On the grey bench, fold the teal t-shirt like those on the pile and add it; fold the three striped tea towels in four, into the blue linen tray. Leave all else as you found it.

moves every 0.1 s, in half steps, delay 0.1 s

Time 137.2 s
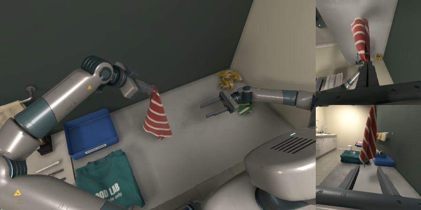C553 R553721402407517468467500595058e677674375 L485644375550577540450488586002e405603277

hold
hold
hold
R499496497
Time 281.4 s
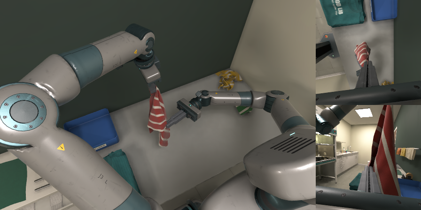C553 R501697365422500437437509577001e636688392 L487644374508598517457488589002e438566290

R546488519524506472500e544394525 L485508480
R544486519524506472500e538390522 L483510479498500504500
R543486518524506472500 L483510479500500504500
R536484517524506472500 L481510480
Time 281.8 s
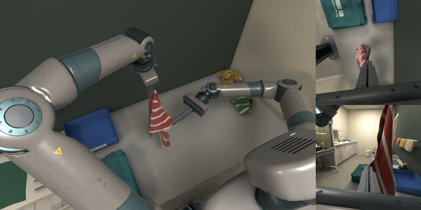C553 R508696369422519441441509580001e644671395 L485646372506598517457487589002e437566288

R535484514524506472500 L482512478500500504500
R530482512524506472500 L482514478
R526482510522504471500 L480514477
R521480508522504471500 L480514477500500504500e493502488
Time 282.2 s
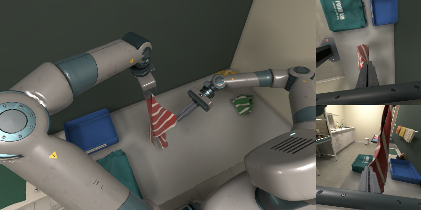C553 R514694372424539447445507583001e648655397 L482648369504598517457486589002e435566285

R519478507523506469500 L479516475e493500486
R520474505525506470500 L477516474500500504500
R520470505525506470500 L476518471
R520470505524506472500 L476520471500500504500e473520492
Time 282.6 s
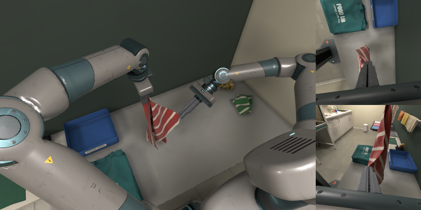C553 R517691373431557455449505586001e647638398 L479650366502599517458485589002e434566282

R518470504524506472500 L475522473e465530495
R515470505524506472500 L477524474500500504500e467530496
R514468502524506472500e459396488 L477524474
R514470502524506472500e457396484 L480524473498498504500
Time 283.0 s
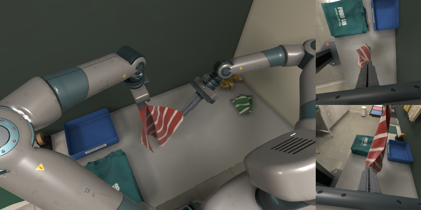C553 R520686374440572466452501588001e644621397 L475654362500599517458485589002e429569280

R514472502524506472500 L481526474
R513474501524506472500 L485528475500500504500
R513476501524506472500 L487530476500500504500
R508476502524506472500 L489532477
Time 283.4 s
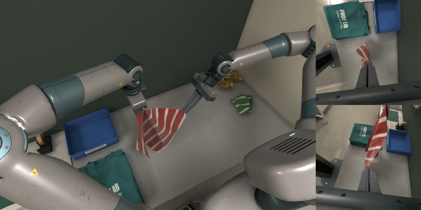C553 R522682375451585478454497589001e638605394 L471658358498599516457485589002e426571278

R509478500524506472500 L489534477500500504500e479522501
R509478500524506472500 L490536478e471534506
R509478500524506472500 L490538478e472534507
R509478500524506472500 L490540478501500503500e480528506
